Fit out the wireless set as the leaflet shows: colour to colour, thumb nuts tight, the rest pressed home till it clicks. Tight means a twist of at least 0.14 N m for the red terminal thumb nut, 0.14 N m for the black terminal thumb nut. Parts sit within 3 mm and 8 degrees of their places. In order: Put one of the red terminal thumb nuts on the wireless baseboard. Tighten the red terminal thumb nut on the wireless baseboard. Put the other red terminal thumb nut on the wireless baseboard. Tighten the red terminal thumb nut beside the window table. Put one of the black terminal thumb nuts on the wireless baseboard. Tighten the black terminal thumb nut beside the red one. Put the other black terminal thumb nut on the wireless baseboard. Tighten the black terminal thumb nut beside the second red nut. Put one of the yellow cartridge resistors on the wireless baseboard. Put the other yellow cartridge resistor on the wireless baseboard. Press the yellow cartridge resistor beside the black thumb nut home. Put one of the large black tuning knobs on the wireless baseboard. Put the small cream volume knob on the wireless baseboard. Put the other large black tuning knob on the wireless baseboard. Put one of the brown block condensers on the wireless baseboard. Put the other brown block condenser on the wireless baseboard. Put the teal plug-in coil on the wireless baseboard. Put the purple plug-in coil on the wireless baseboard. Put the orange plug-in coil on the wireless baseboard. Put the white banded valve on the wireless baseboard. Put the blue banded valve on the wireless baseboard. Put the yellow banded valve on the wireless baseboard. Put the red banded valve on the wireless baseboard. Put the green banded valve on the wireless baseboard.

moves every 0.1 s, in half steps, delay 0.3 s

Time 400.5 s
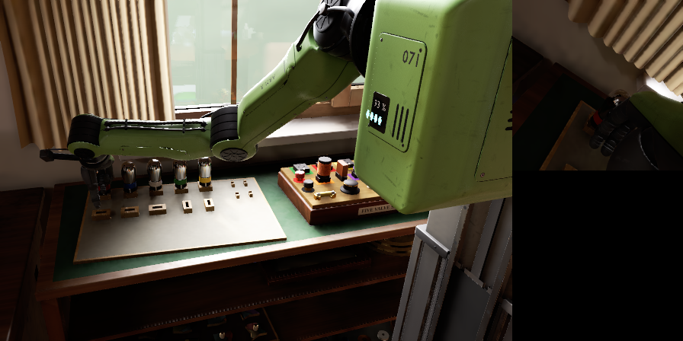C525 R410625477500600504478496597046t515516624i524577625m506578625r490540566e491574450

R500512500498504501500
R501526502497506502500
R500536500497502502500
R500540500497498502500
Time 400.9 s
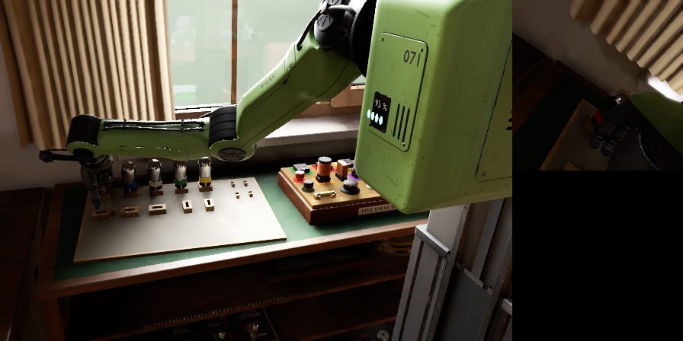C525 R410626477501600504477496597046t515516624i524577625m506578625r490540566e491574450

R500534500498496501500
R502522499498496501500
R502510492
R505504485500498500500
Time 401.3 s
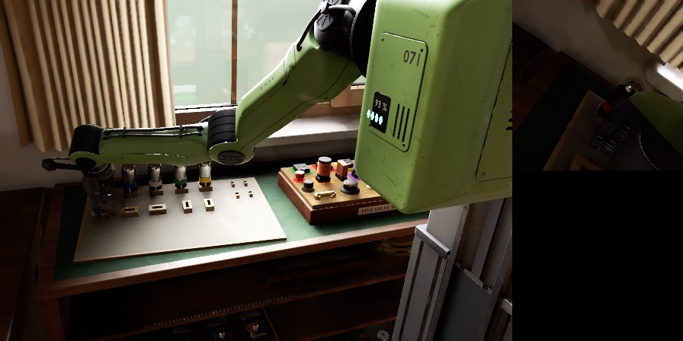C525 R410633478500600501479499598046t515516624i524577625m506578625r490540566e490575448

R506500480500496500500
R506500477
R505500475
R507500474499498498500m500498500
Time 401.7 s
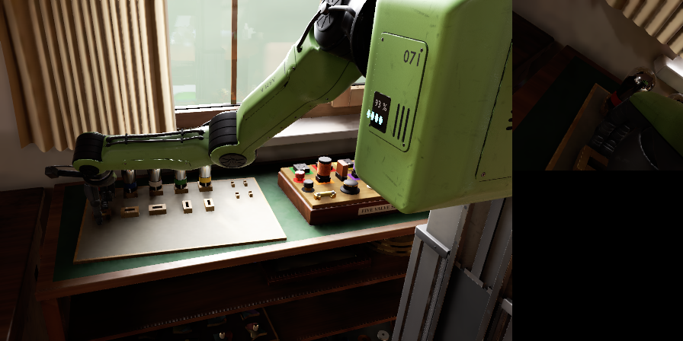C525 R411636476499600500477500597046t515516624i524577625m506578625r490540566e491576447

R506500477499496498500
R504500481i500497500m500497500
R501500487
R500500493m500496500
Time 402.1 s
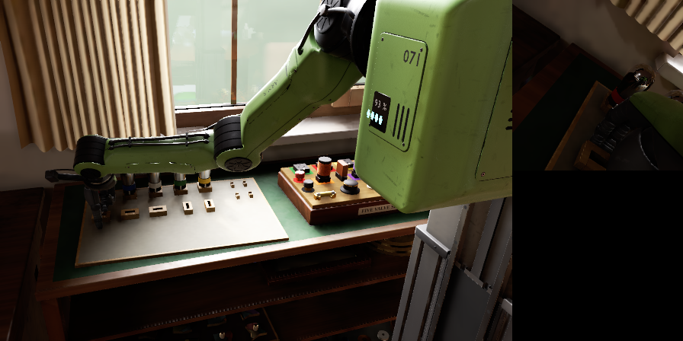C525 R412636471500600499475501597048t515516624i524579625m506579625r490540566e493578447

Ri500497500
hold
R501498497m500496499
R501486497501500502500i500497499
